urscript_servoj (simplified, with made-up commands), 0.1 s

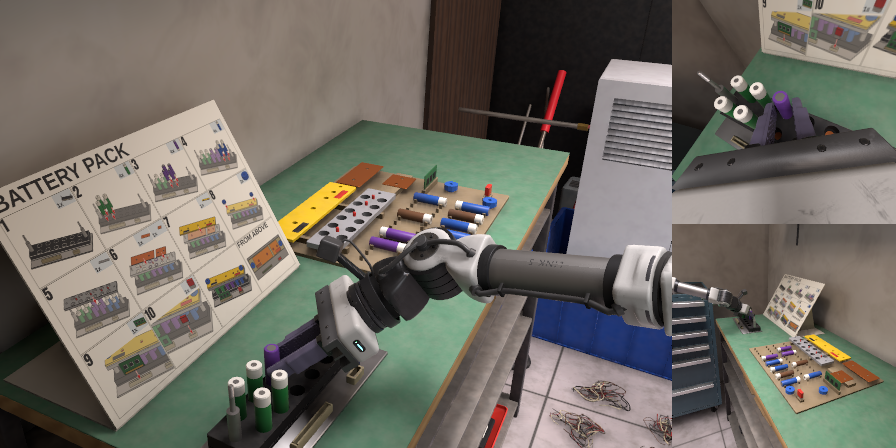R joints -87 91 106 106 150 46 -78, 794 364 55, 73 39 -56, 47 -89 0, 24. Torso joints 621. Base. Camera 503 918 557, 33 -83 -45, -93 -37 0
servoj([-1.5198, 1.5881, 1.8441, 1.8479, 2.6243, 0.8055, -1.3555])
rq_move(200)
set_torso([0.621])
set_base([0.000, 0.000, 0.0000])

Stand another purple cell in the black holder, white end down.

servoj([-1.5235, 1.5952, 1.8390, 1.8548, 2.6155, 0.8084, -1.3529])
set_base([0.000, 0.000, -0.0001])
